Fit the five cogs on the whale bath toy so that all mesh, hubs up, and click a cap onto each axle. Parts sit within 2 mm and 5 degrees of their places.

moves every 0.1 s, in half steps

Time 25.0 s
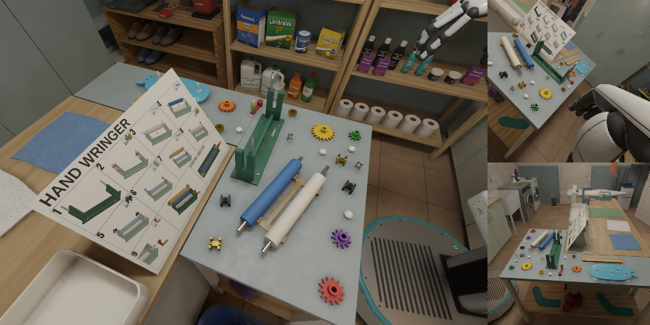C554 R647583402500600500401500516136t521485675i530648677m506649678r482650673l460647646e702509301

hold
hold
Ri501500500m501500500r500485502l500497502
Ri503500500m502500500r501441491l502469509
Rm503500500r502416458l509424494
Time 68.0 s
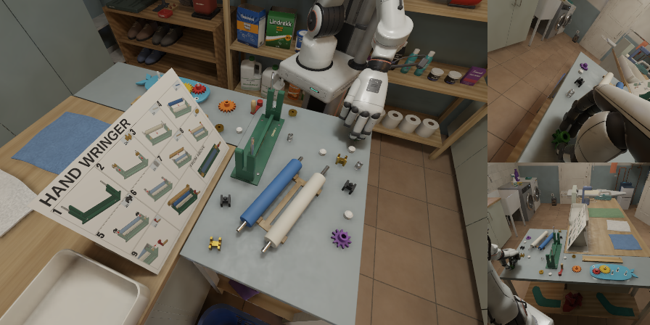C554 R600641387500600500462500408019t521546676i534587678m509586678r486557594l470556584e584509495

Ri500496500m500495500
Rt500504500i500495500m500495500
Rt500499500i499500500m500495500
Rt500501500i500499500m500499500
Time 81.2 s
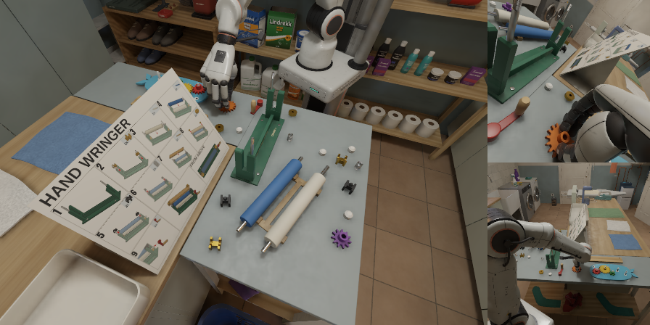C554 R485641425500600500467500406019t521546676i533585678m509587678r486557593l470555584e564511492

Rt500503500m500495500
Rt500499500i500502500m500495500
Rm500495500
Ri500501500m500499500
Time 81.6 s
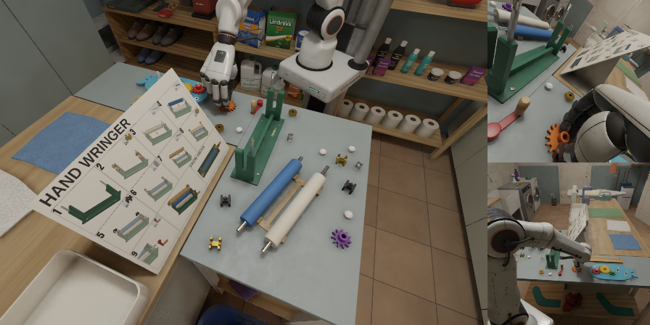C554 R485641426500600500467500406016t521546676i533587678m509581678r486557593l470555584e564511492

Rt501506499i500498499m500499499r500500499l501500499
Rt501509498i500497499m500498498r500500496l501501496
Rt501509498
R501496501i499497499r500500496l501501496
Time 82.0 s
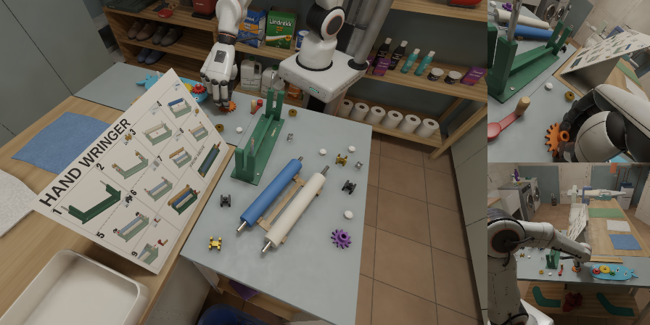C554 R485641426500600500467500406013t522549676i534586678m509580677r486557590l470556581e564511492

R499484501t500508498i499495499m499496499r500500496l501501497
R496468504t500510497i499494498m499496498r500500496l501501497
R486450509500502500500m499496498r500501496l500501497
R473440516500504500500t501511497m500496498r500501496l500500497
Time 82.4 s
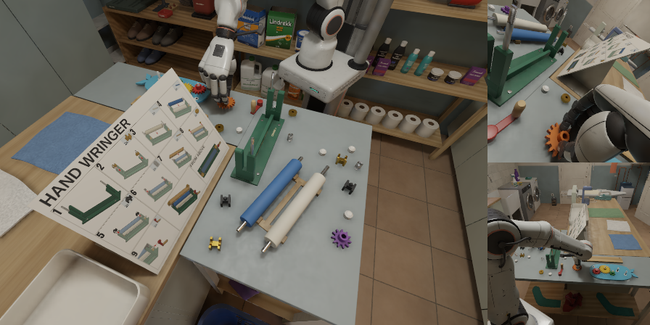C554 R483635426500600500466500406011t521550676i534586678m508579677r486557586l470557577e567511493

R458432523500506500500t501512497i499493498m500495499r500501496l500501497
R444432532500506500500t501514496i499492498m500495498r499501496l500501497
R431440536500506500500t501514496m500494498l500501497
R422452539501506499500t501515495i498490497r499502498l500501498
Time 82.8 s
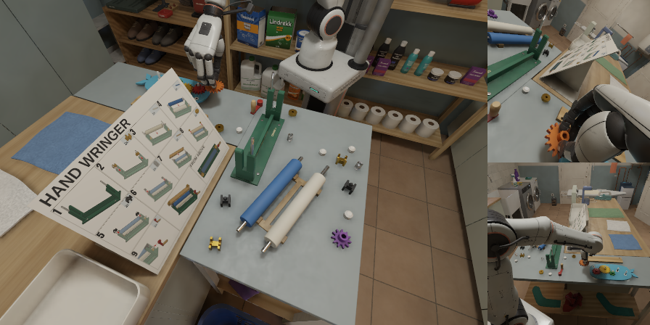C554 R471621432499600499462499407010t521551676i534586678m509579677r486559581l469559573e567510495

R417466539501506499500m500494497r500502498l500501499
R413478540500506500500
R410486540
R411490539501504501500
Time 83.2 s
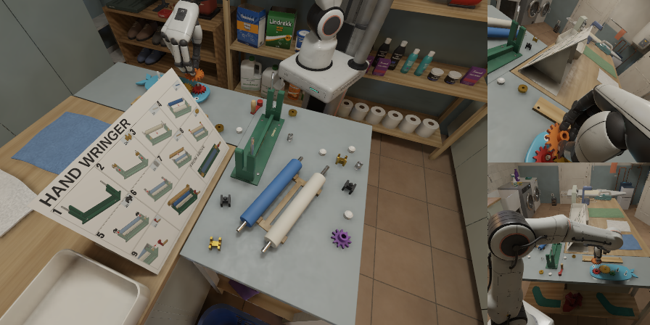C554 R452615441500600499459500409010t521551676i534586678m509578677r486560580l469560572e555514494

R411494539501506501500
R410498540500506503500
R411508539500506503500
R414518536500508503500
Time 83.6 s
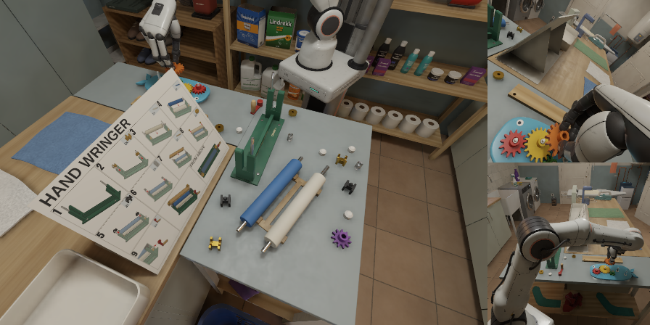C554 R432616449501600500455500411010t521551676i534586678m509578677r486560580l469560572e540520494

R431530527500508503500
R451538522500508503500
R470536513
R486528506
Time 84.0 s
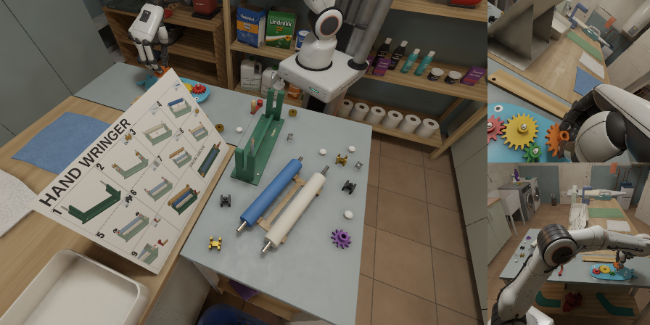C554 R420623454501600500451500413010t521551676i534586678m509578677r486560580l469560572e529527495

R496516501500502503500
hold
hold
hold
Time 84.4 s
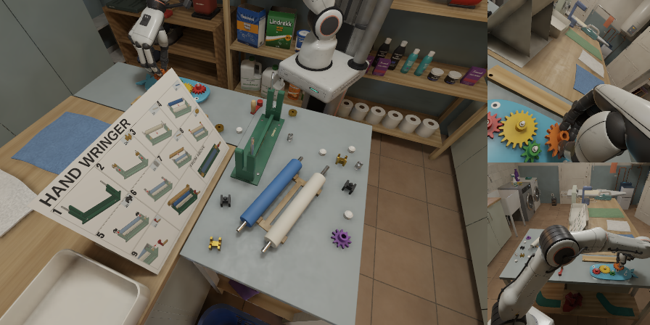C554 R419626454500600500450500413010t521551676i534586678m509578677r486560580l469560572e528528495

hold
hold
R504496499
Ri498489497m500495499r499501499
hold
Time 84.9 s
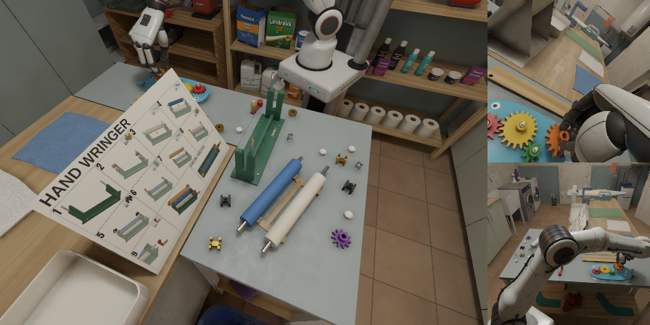C554 R419626454500600500450500413010t521551676i534586678m509578677r486560580l469560572e529527495

R504498501
hold
hold
R500500503
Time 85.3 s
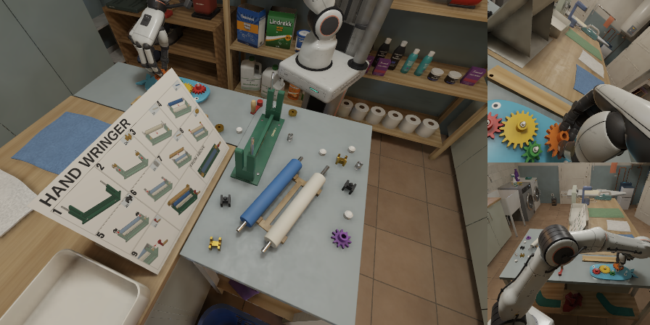C554 R419626454500600500450500413010t521551676i534585678m509578678r485561579l469560572e529527495

R499502504499502499500
R500504503499504499500
R501506501497504500500
R501508501499504501500
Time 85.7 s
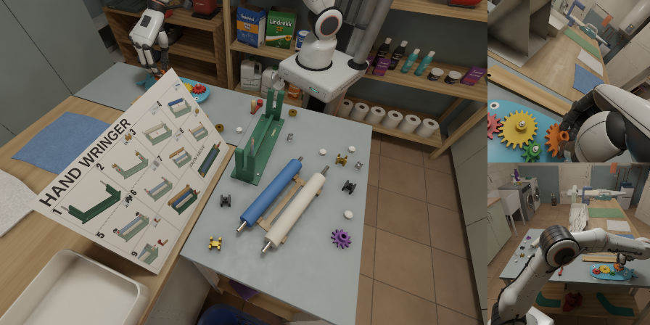C554 R419627454501600499448499414010t521551676i534585678m509578678r485561579l469560572e528528495

R501508501500504500500
R503508500
R503508500
R503508500
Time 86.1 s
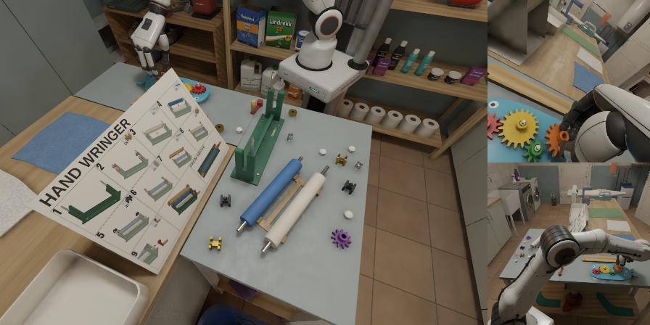C554 R419630454501600499447499415010t521551676i534585678m509578678r485561579l469560572e528528495

R503508500
R503508500
R501508501
R503508503
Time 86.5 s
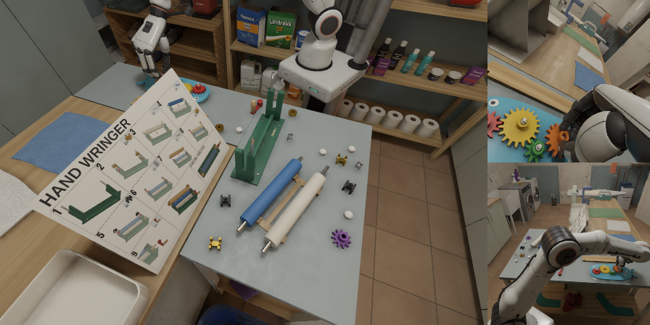C554 R419632454501600499447499415010t521551676i534585678m509578678r485561579l469560572e527529495

R504508501
R503506500
R503508500
R503508500
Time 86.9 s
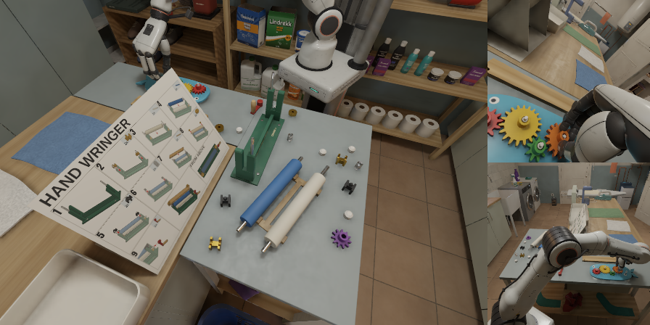C554 R419634454501600499447499415010t521551676i534585678m509578678r485561579l469560572e526529495

R503508500
R503508500
R501508501
hold
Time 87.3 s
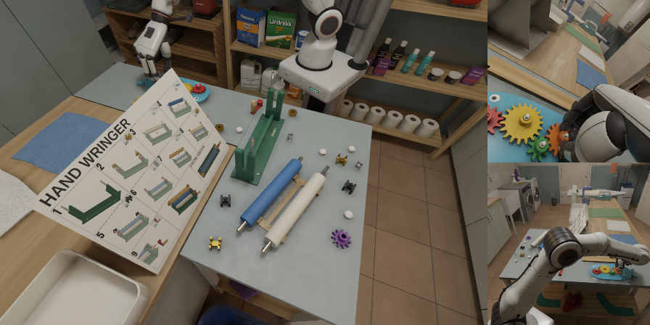C554 R419636454501600499447499415010t521550676i534585678m509578678r485561579l469560572e526530495

hold
R503498500t502511497i498492497m499496498
Rt500504499i499497499m500499499
Rt500499500i500501500m500501500
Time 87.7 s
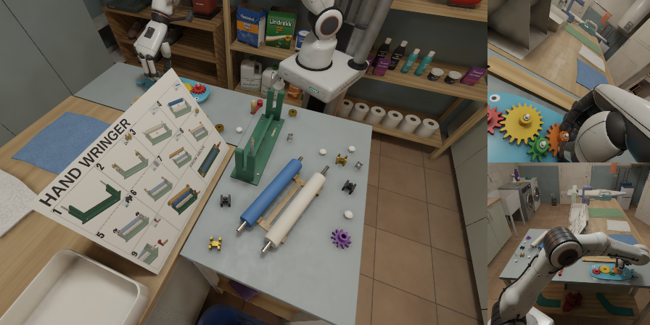C554 R419636454501600499447499415011t521549676i533585678m509578677r485561579l469560572e526530495

Rt500499500i500501500m501502500
Rt500499500i500502500m500502500
Rt500498500i500502500m500503500
Rt500494500i500506500m500508500r500499502l500499502
R503490500t500492500i500505500m500513500l500500504
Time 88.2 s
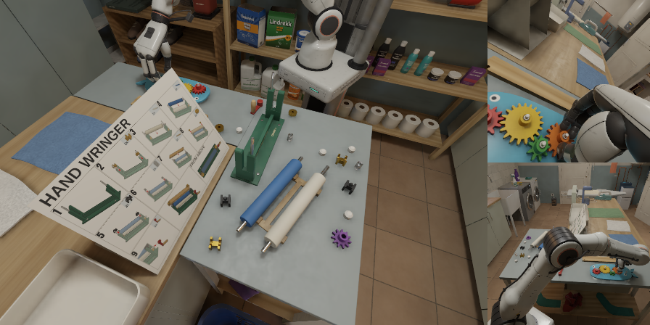C554 R419636454501600499447499415021t521545676i533591678m509585677r485560580l468559573e526530495

R507476499t500492500i500502500m500509500r500497509l500498505
R515460490t500497500i500499500r500498506l502497508
R532450476t500501500m500499500l501498505
R549446461r501498505l500500504
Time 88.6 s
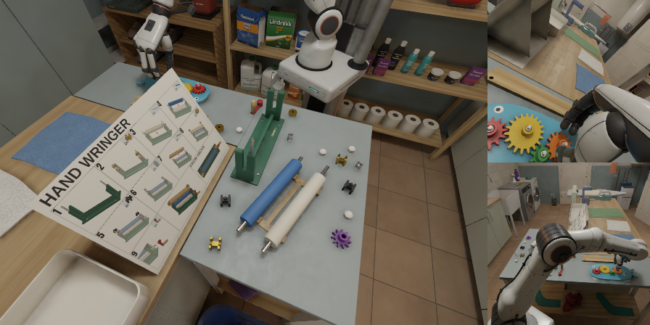C554 R423628451500600498447499415029t521541676i533591678m509591677r485558587l469557581e530526494

R566448447l500500502
R577452439l501500502
R582458434r500501502
R583466433r500501502l501499502
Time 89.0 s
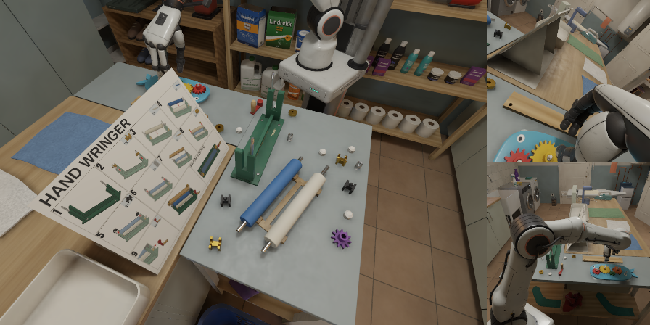C554 R440618437500600499447499415027t521542676i533591678m509590677r486556592l470557583e545518492

R584472432
R586476430
R584478432
R584482432
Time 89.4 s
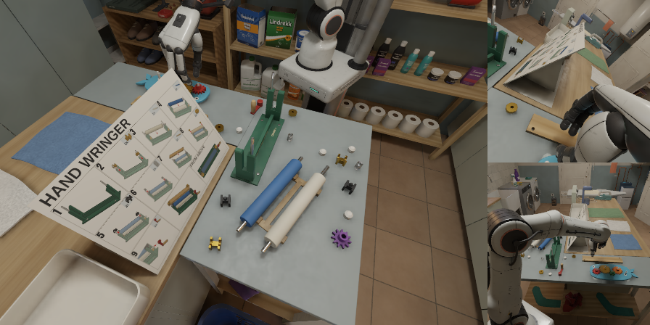C554 R458613422500600499447499415028t521542676i533591678m509590677r486557593l470556584e559513491

R584484429
R583488430
R584490429
R584492429
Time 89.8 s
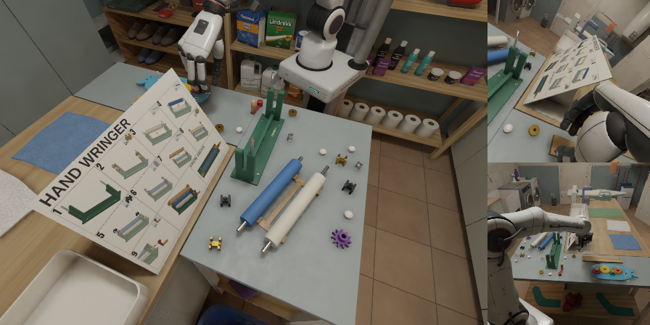C554 R476611406500600499447499415027t521542676i533591678m509590677r486557593l470556584e569510491

R583494427
R583494427
R582496429
R583494427
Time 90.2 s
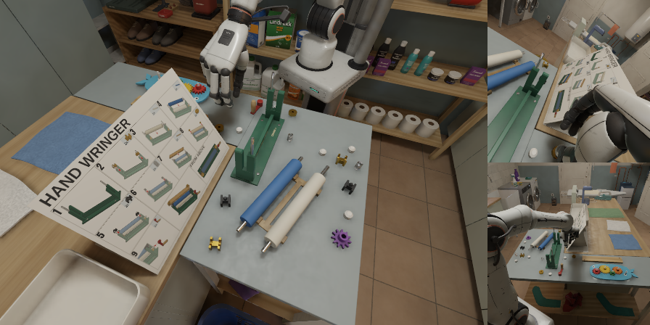C554 R494611390500600500447500415027t521542676i533591678m509590677r486557593l470556584e574510492

R582492426499498499500
R582488426
R580484427
R579482429
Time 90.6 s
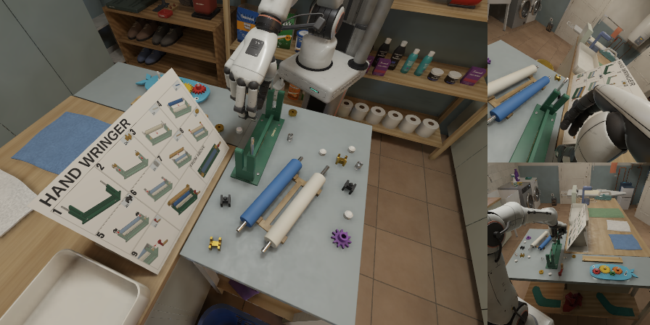C554 R512608374500600500447500415027t521542676i533591678m509590677r486557593l470556584e576510489

R579480426
R579482423499498499500
R576486423
R573492420
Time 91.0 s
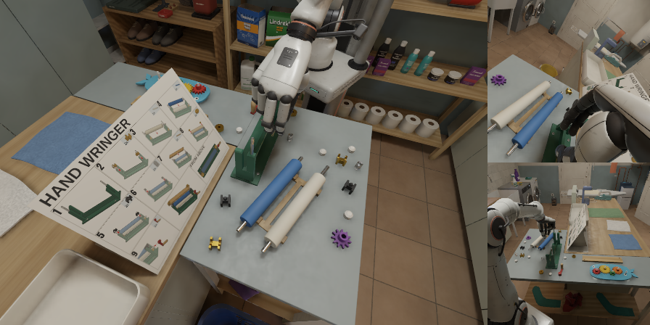C554 R529605357500600500448500415027t521542676i533591678m509590677r486557593l470556584e576511482

R570498417
R567504415
R562512415
R560522413
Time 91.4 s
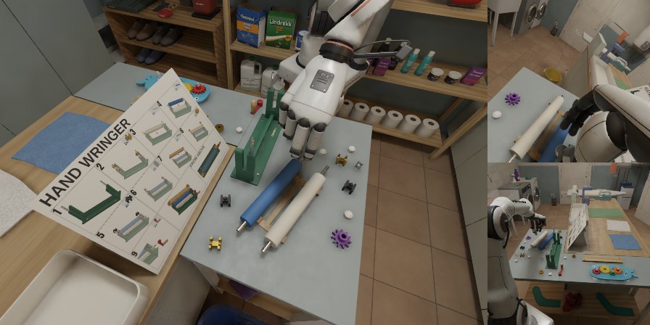C554 R543607337500600500448500415027t521542676i533591678m509590677r486557593l470556584e576515469

R556528412
R552532413
R547538415497500500500
R546544416
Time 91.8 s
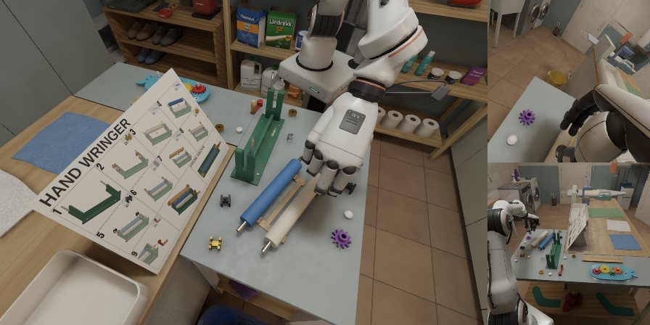C554 R555615318500600501448501415027t521542676i533591678m509590677r486557593l470556584e577524451

R545548415
R542548421
R533546432497500500500
R524542450
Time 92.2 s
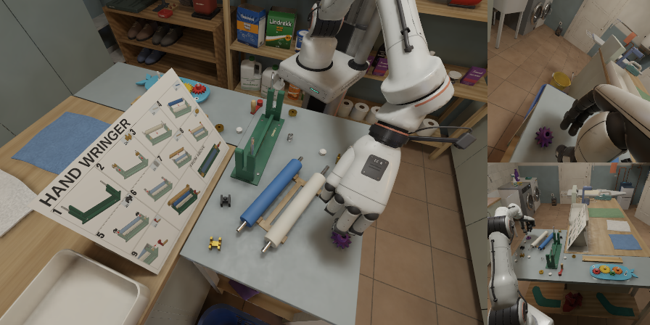C554 R564626301500600501448501415027t521542676i533591678m509590677r486557593l470556584e580538434

R512536467
R506524483
R500510494
R499500501
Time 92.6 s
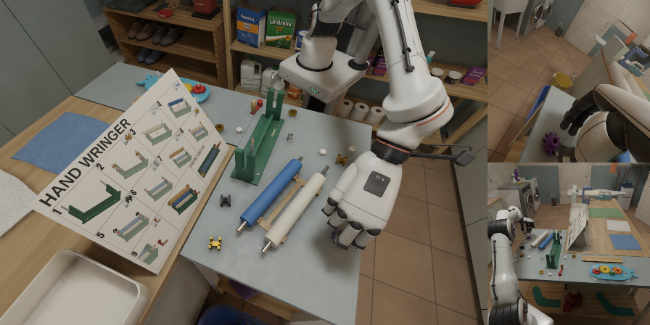C554 R565631297500600500448500415027t521542676i533591678m509590677r486557593l470556584e581544430

hold
R500498503
hold
hold
R497498506
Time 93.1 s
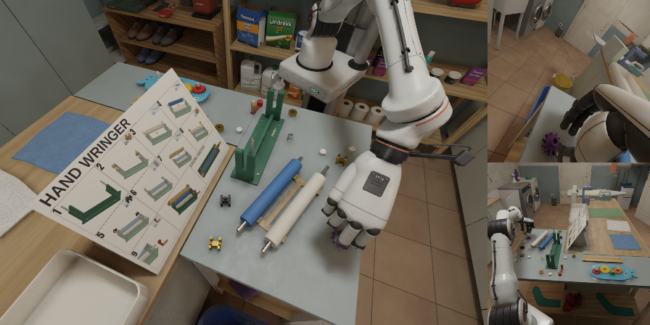C554 R565631297500600500448500415027t521542676i533591678m509590677r486557593l470556584e580543430

hold
R499496504
hold
hold
R503512500
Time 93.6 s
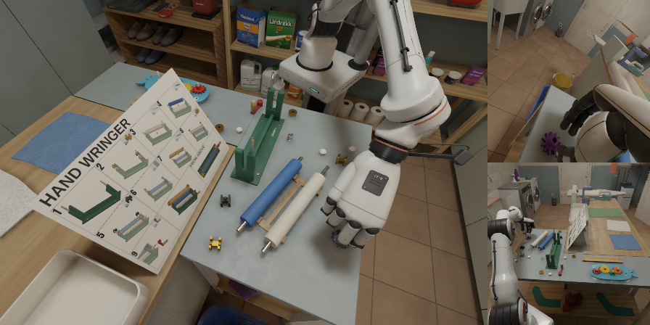C554 R565631298500600500448500415027t521542676i533591678m509590677r486557593l470556584e580543430

R506528497
R506538497
R503536497
R501528501
